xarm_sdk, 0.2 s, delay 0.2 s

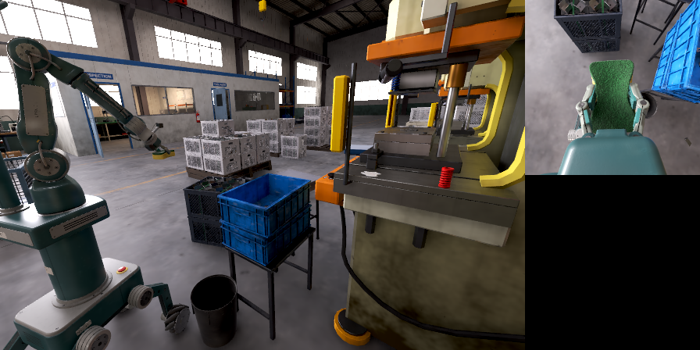R 417 -166 980, 70 0 -72, 0 -100 1, 43. Base. Camera -463 -1011 1174, 90 32 -29, 33 -94 -4
arm.set_servo_cartesian([416.8, -165.9, 980.3, 179.6, -44.3, 0.2])
arm.set_gripper_position(527)
base.move(0.0, 0.0, 0.0)

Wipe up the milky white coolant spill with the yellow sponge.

arm.set_servo_cartesian([416.8, -165.9, 980.2, 179.5, -44.2, 0.2])
arm.set_gripper_position(505)
base.move(-64.3, -62.9, 0.2)
